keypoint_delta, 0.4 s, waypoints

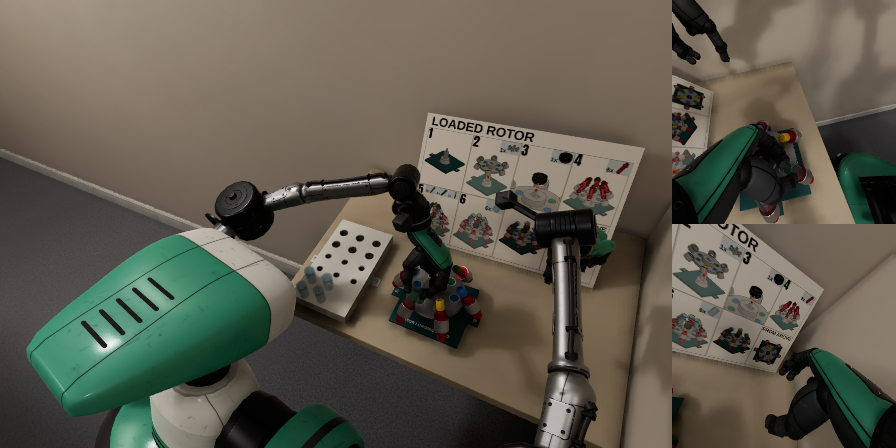R 322 660 462, 0 100 0, 76 0 65, 59, tips 15 10 124, 24 83 126, 6 84 125, -10 40 66, -21 39 59. L 68 732 479, -41 87 -27, -89 -31 33, 15, tips 19 -32 124, 17 -63 125, 6 -61 123, -10 -43 56, -22 -42 51. Base. Camera 806, -9 73 67, 99 12 0

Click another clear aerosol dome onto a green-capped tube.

R500499500496501498503501504t500500500i500500500m500500500r500500500l500500500 L501501499500498500490496502t500501500i499500500m500500500r500500500l500500500 B500500500
